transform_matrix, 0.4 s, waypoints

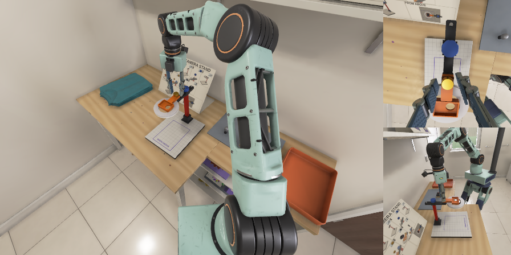R 609 168 295, 0 0 -100, -37 -93 0, 41. Base. Camera -4 130 753, 63 -4 -78, -6 -100 0
matrix: 0.929 -0.369 -0.004 0.609 -0.369 -0.929 0.001 0.168 -0.004 0.001 -1.000 0.295; gripper: 0.041
base: 0.000 0.000 0.000

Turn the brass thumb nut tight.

matrix: 0.930 -0.368 -0.004 0.604 -0.368 -0.930 0.001 0.170 -0.004 0.001 -1.000 0.293; gripper: 0.002
